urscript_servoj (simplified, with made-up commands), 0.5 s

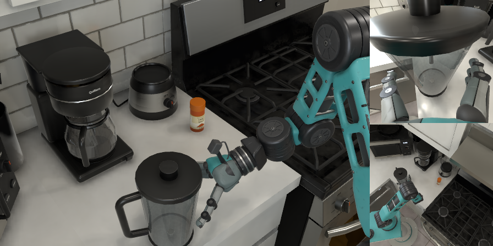R joints 70 36 140 -69 7 1, 383 -181 118, 84 40 -37, 43 -90 0, 106, tips 0 -72 116, 19 72 118, 0 72 118, -19 72 118. Camera 371 369 763, 2 -78 -63, -100 -2 0
servoj([1.2280, 0.6292, 2.4460, -1.1961, 0.1149, 0.0215])
rq_move(0)
set_thumb([0.000, -0.072, 0.116])
set_index([0.019, 0.072, 0.118])
set_middle([0.000, 0.072, 0.118])
set_ring([-0.019, 0.072, 0.118])

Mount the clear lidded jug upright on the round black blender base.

servoj([1.1662, 0.6560, 2.4379, -1.2081, 0.0506, 0.0295])
set_thumb([0.000, -0.073, 0.116])
